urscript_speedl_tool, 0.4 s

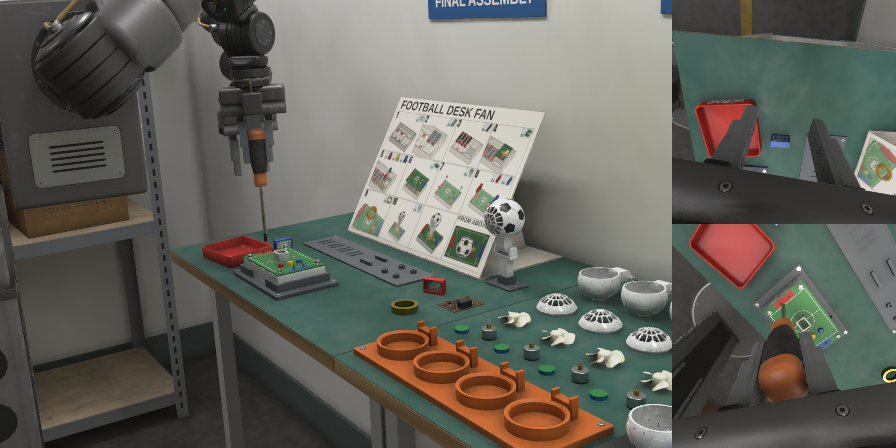R -152 253 1468, 1 100 0, 100 -1 5, 29. L -192 317 1697, 0 100 0, 93 0 37, 48. Base. Camera 469, -2 25 97, 100 6 0

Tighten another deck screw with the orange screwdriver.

speedl(in_tool([0.024, 0.058, 0.004, -0.01, 0.02, -2.15]), a=5) # right
rq_move(206) # right
speedl(in_tool([0.000, 0.000, 0.000, 0.00, 0.00, 0.00]), a=5) # left
rq_move(143) # left
set_base([0.000, 0.000, 0.000])
